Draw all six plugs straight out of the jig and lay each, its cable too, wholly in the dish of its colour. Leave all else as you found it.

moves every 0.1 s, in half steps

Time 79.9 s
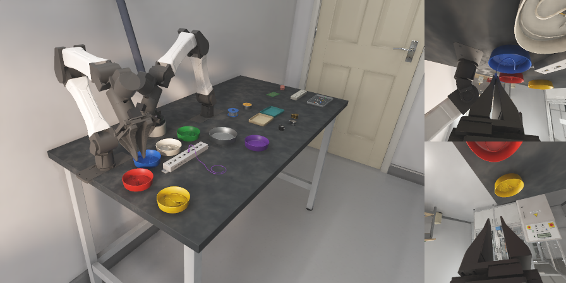C528 R453618439548574453570500571022 L442637497470577444591506460004

L531558456
L525550454
L514536461
L505518472
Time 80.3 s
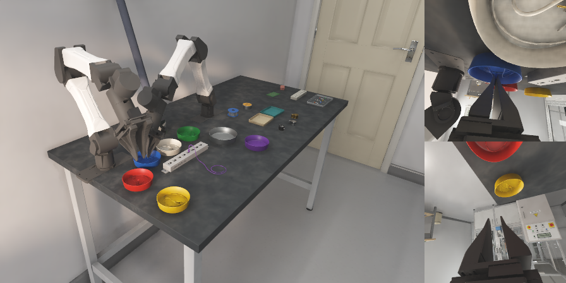C528 R453618439548574453570500571022 L447647489470577444591506460004

L501508484
hold
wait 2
L501502496
L501502496500500500518
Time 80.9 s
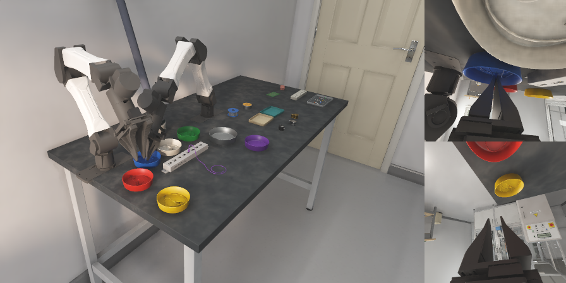C528 R453618439548574453570500571022 L447648487470577444591506460004

hold
hold
hold
L502500497
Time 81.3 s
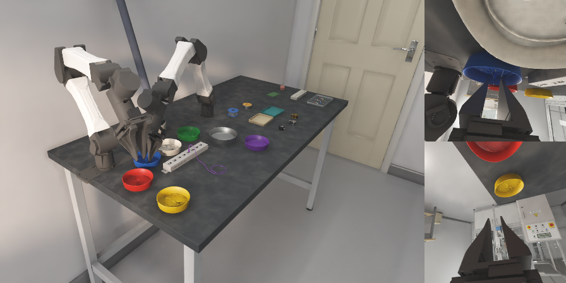C528 R453618439548574453570500571022 L447648487470577444591506460022

L499486497
L501468498
L506440499500498500500
L504416505500494500500
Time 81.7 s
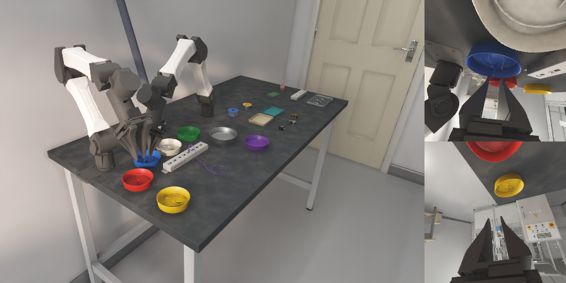C528 R453618439548574453570500571022 L447641488471578445592506460022

L518414512500476500500
L533430523500456500500
L542462531503442499500
L545486533506438499500
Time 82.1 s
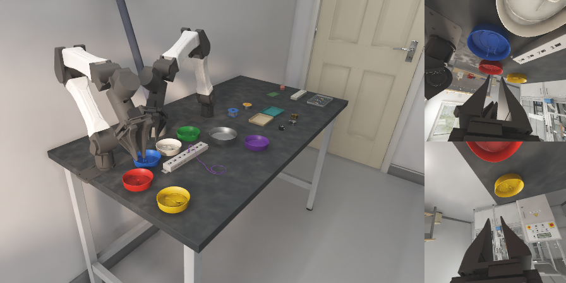C528 R453618439548574453570500571022 L453629492489578439599506490022

L547500535506438499500
L547502535506438499500
L545500536504438498500
L547500535503438499500
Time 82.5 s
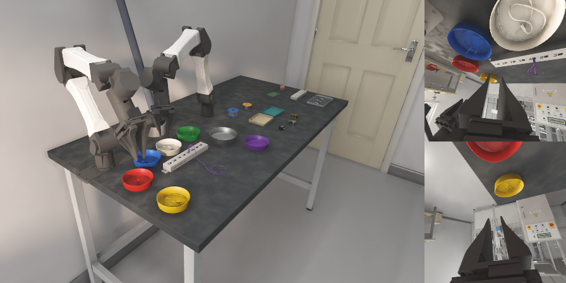C528 R453618439548574453570500571022 L463630498516581443594505533022

L545500536504438501500
L544500538506436499500
L544498538504438498500
L546506532503440499500
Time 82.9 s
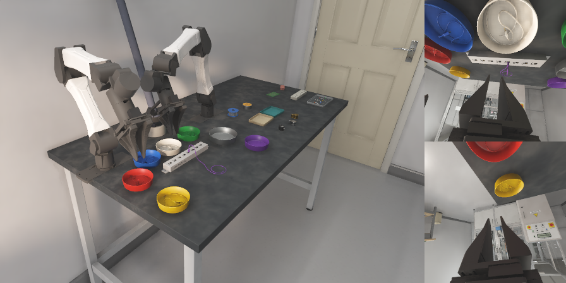C528 R453618439548574453570500571022 L472630505538582457572503570022

L551530518503454499500
L553550497503468499500
L548560487
L541556482500494500497
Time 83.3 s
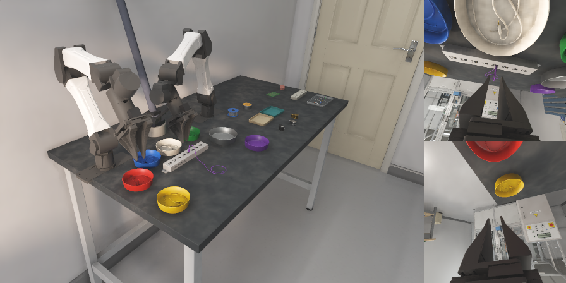C528 R453618439548574453570500571022 L481640505545583466557502582022

L529544486
L520532489
L510524492
L508518496503500499500
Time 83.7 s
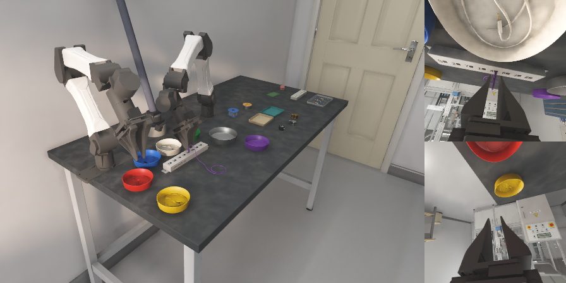C528 R453618439548574453570500571022 L485645502545582466557503582019

hold
hold
hold
L500506500502500501496
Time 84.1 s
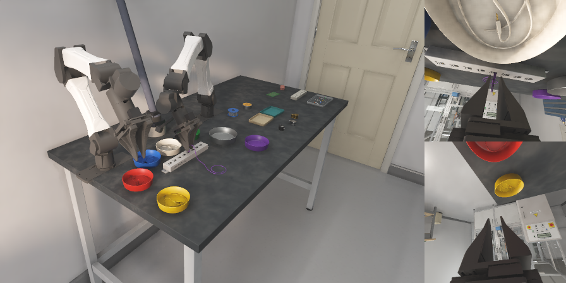C528 R453618439548574453570500571022 L485646502545582466557502582016

L499506497503500499493
hold
hold
L503502499
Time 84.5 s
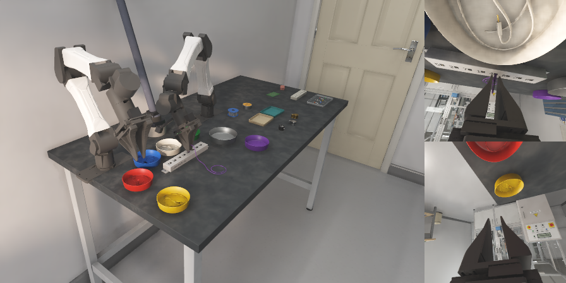C528 R453618439548574453570500571022 L485646502546583467557501582012

L502502501502500501488
L500502500
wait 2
L502500501
L502496501
L502492501
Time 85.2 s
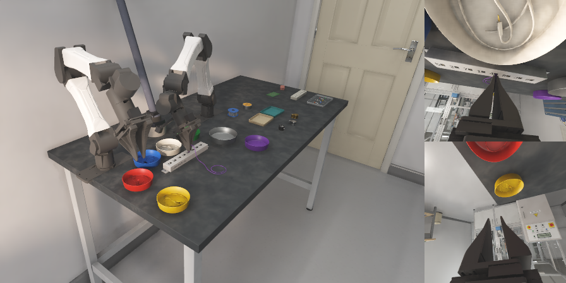C528 R453618439548574453570500571022 L485646502545583467557502582004

L502484501
L502472497
L503458492
L506442480497502498500
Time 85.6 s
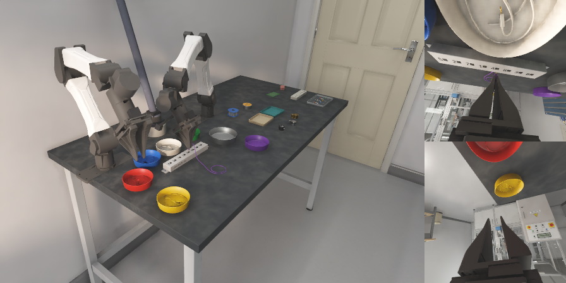C528 R453618439548574453570500571022 L485642501545583468557501582004

L512428469495508494500
L516414460490514490500
L520400450487520486500
L522392450486522485500
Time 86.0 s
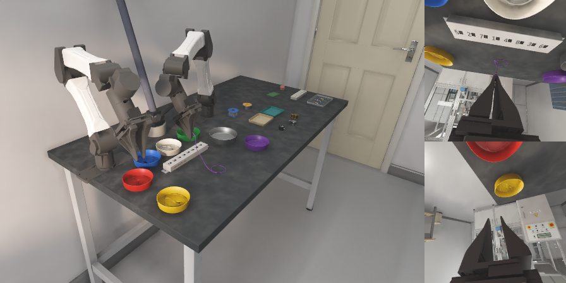C528 R453618439548574453570500571022 L487626494546579459564502577004

L521386452485522487500
L518388459485522487500
L515386467485524487500
L516390477485522487500
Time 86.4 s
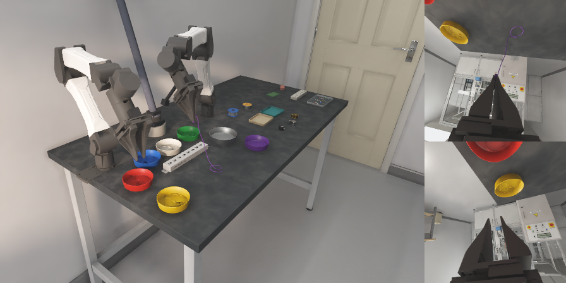C528 R453618439548574453570500571022 L490605485545570444576504565004

L517392485482522488500
L518396495484520489500
L515398506484520489500
L513402514484518491500
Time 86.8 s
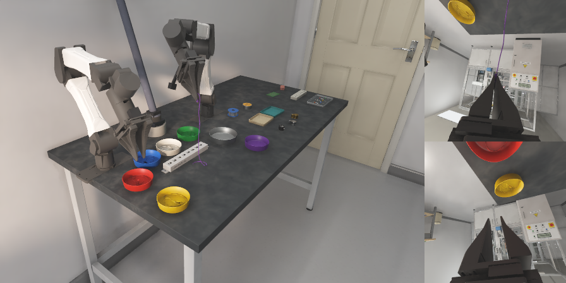C528 R453618439548574453570500571022 L493585483541559431585503553004

L512412521486518493500
L511420522485516494500
L512426525486516495500
L511430520486514495500
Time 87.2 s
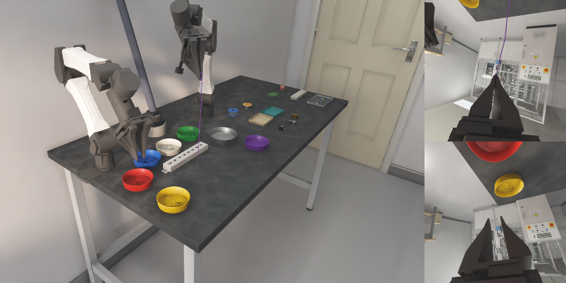C528 R453618439548574453570500571022 L495570487535551421591504542004

L508434510489512495500
L507436505489512495500
L512436508488510496500
L518446512492508497500
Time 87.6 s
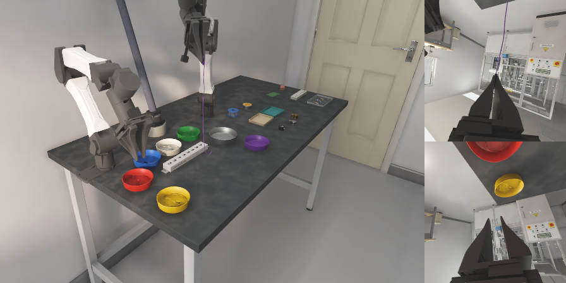C528 R453618439548574453570500571022 L497558489529544415594504535004

L522458518494504498500
L530468523
L538480529500498500500
L548488536503496499500
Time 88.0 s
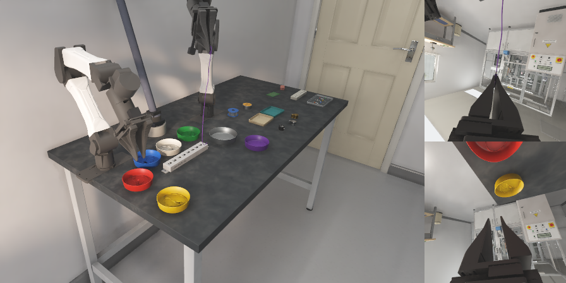C528 R453618439548574453570500571022 L503552493529542414594504533004

L555492543503492502500
L566494553503490502500
L577494561503490502500
L584496565503488502500
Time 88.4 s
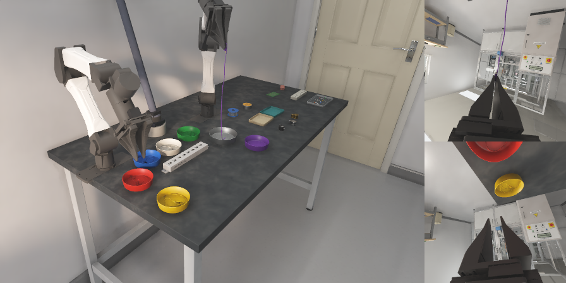C528 R453618439548574453570500571022 L516551502533544417592504539004

L584498565505488503500
L582500564506488502500
L583500562505488503500
L577500561505490503500
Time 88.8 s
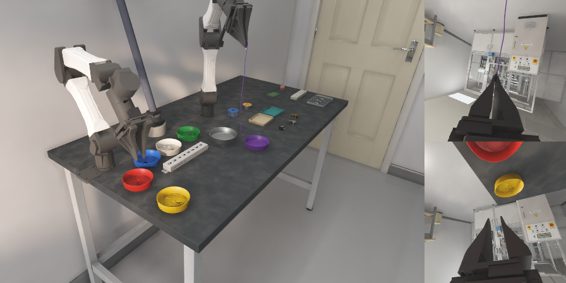C528 R453618439548574453570500571022 L533550514540548422588505547004

L571500556505490503500
L561498549503492502500
L554494545502492501500
L548496540502492501500
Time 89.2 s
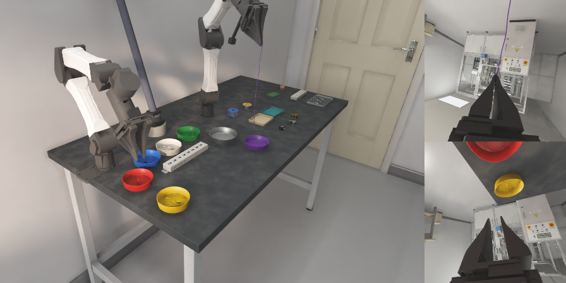C528 R453618439548574453570500571022 L546551523543551426585505553004

L541496533
L532498524501496503500
L525500517
L516502511502498501500
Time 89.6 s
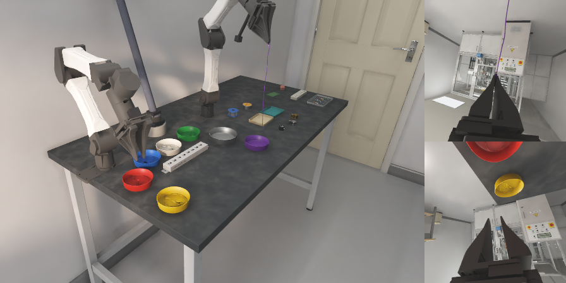C528 R453618439548574453570500571022 L553550529545551427583506556004

hold
hold
hold
hold
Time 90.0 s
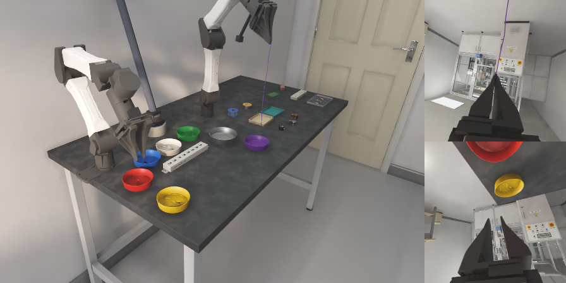C528 R453618439548574453570500571022 L553550529546552428583505556004

hold
hold
hold
hold
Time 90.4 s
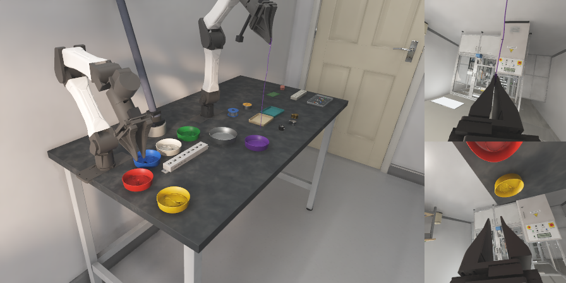C528 R453618439548574453570500571022 L553550529546552428583505556004

hold
hold
hold
hold
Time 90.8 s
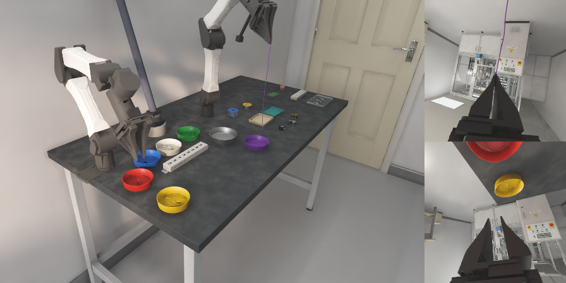C528 R453618439548574453570500571022 L553550529546552428583505556004

hold
hold
hold
hold
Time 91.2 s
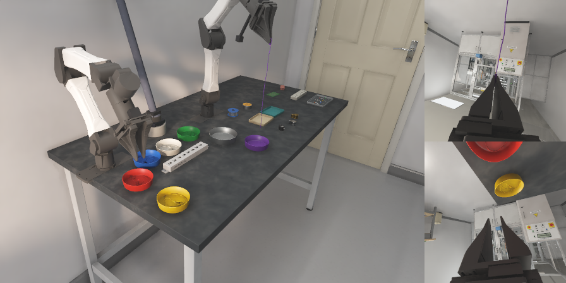C528 R453618439548574453570500571022 L553550529546552428583505556004

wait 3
L500512500502500501500
L497528501503500502500
L502546504505500503500
L509556508507500505500
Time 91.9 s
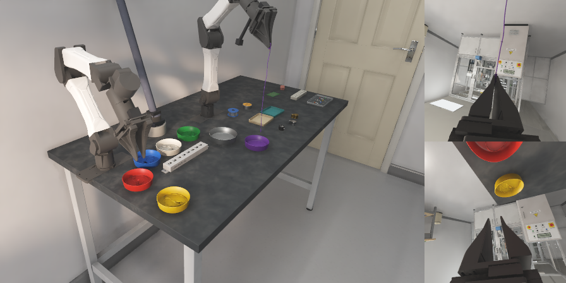C528 R453618439548574453570500571022 L554555530545554429582505556004

L512562511507500505500
L515564513507500505500
L509566511507500505500
L498566506507500505500
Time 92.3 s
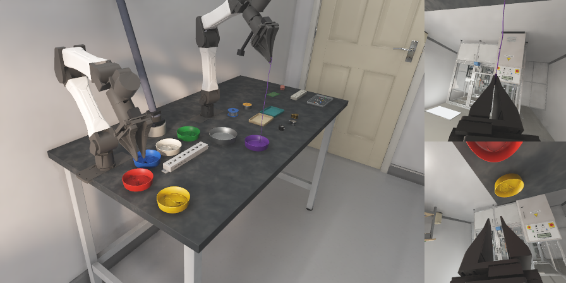C528 R453618439548574453570500571022 L556568532543559432582505557004

L489566505507500505500
L488566504507500505500
L489568498505500506500
L498568492507500507500
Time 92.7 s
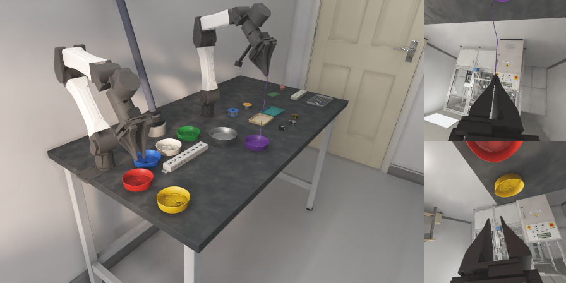C528 R453618439548574453570500571022 L554582532541564435582506557004

L514568487508500506500
L522568481507500505500
L519570479507500505500
L511574481508500506500
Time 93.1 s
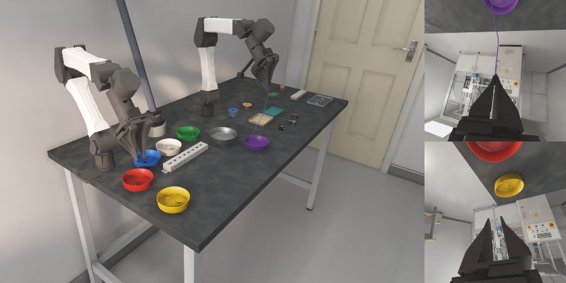C528 R453618439548574453570500571022 L557595529538569438582506557004

L497574483508500506500
L485574483508500506500
L475572480508500506500
L469570481508500506500
